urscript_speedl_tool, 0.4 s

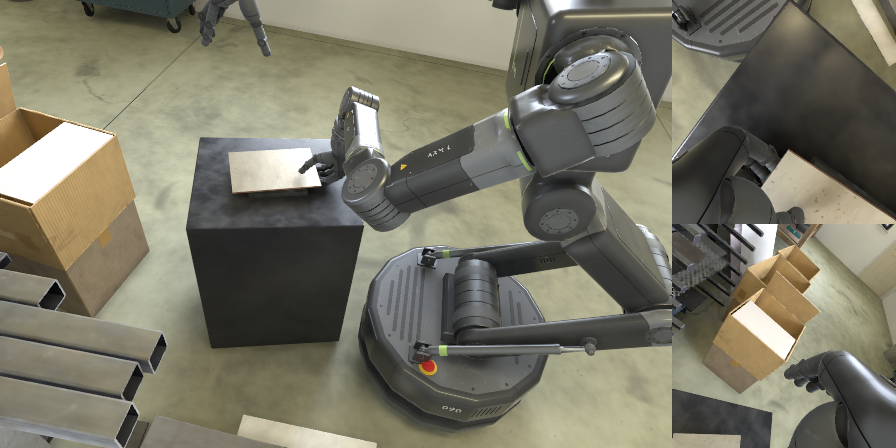R -150 380 813, 0 100 0, -98 0 20, 96, tips 15 -12 123, 21 106 124, 4 106 125, -13 107 122, -28 104 102. L 3 698 828, -81 58 7, -58 -82 4, 15, tips 15 -29 125, 21 -58 123, 4 -60 123, -13 -65 122, -27 -68 109. Camera 1279, 7 72 69, 99 -10 0

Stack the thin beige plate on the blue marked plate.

speedl(in_tool([0.000, 0.000, 0.000, 0.00, 0.00, 0.00]), a=5) # right
rq_move(0) # right
set_thumb([0.000, 0.000, 0.000]) # right
set_index([0.000, 0.000, 0.000]) # right
set_middle([0.000, 0.000, 0.000]) # right
set_ring([0.000, 0.000, 0.000]) # right
set_little([0.000, 0.000, 0.000]) # right
speedl(in_tool([0.001, 0.000, -0.001, 0.07, 0.02, 0.00]), a=5) # left
rq_move(181) # left
set_thumb([0.000, 0.000, 0.000]) # left
set_index([-0.002, -0.013, 0.002]) # left
set_middle([-0.001, -0.007, 0.004]) # left
set_ring([0.000, 0.000, 0.000]) # left
set_little([0.000, 0.000, 0.000]) # left
